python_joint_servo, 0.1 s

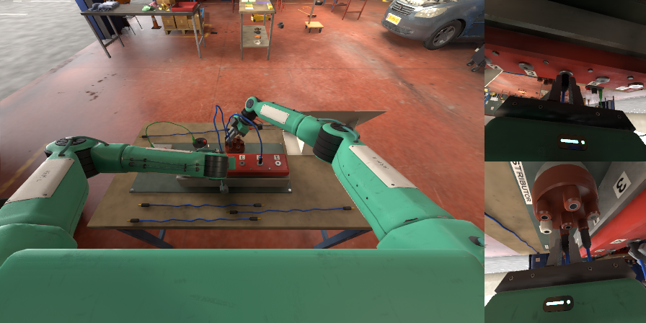R joints 73 6 -87 43 117 -66 -80, 718 72 129, -17 63 -76, -96 -26 -1, 14. L joints 70 32 -98 120 25 -85 96, 551 81 152, 65 1 -76, -1 100 0, 14. Torso joints 777. Base. Head 0 53. Camera 131 1 709, 60 0 -80, 0 -100 0
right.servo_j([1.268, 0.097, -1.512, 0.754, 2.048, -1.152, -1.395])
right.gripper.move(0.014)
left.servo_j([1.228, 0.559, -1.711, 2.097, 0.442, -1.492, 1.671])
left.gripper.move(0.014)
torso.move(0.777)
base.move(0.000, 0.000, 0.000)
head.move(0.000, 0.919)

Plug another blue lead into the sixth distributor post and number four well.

right.servo_j([1.270, 0.098, -1.513, 0.757, 2.048, -1.154, -1.388])
right.gripper.move(0.000)
left.servo_j([1.230, 0.559, -1.709, 2.101, 0.447, -1.495, 1.668])
left.gripper.move(0.000)
